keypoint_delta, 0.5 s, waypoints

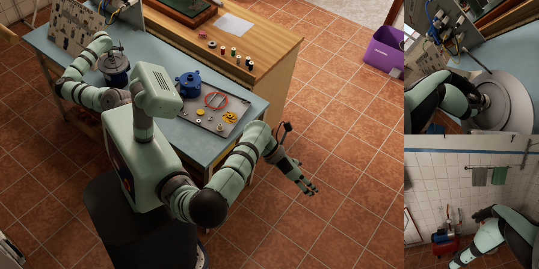R 316 958 597, 68 71 17, 26 -2 -96, 81, tips 13 -10 103, 18 89 104, 3 90 105. L -441 1271 1481, 0 100 0, 20 0 -98, 16, tips 12 -24 104, 20 -54 105, 5 -50 105. Base. Camera 1438, 1 79 62, 100 -1 0

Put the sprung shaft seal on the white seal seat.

R500500501500500499501500499i500500500 L500511501496499514502499486t501489497i499508498m500503499 B500500500
